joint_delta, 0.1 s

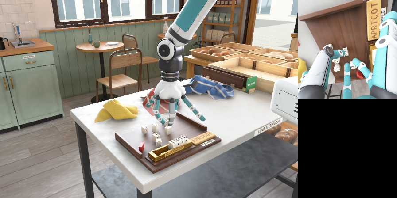R joints -36 45 101 1 34 -94, 495 317 77, 0 0 -100, -63 78 1, 31, tips 0 -23 146, 111 -36 130, 13 19 147, -14 19 147, -113 -36 129. Torso joints 794. Base. Camera -239 643 489, 87 -30 -39, -33 -94 -2

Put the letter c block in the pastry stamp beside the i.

R500501498493499481501t500500500i502499498m500500500r500500499l500500500 B500500500
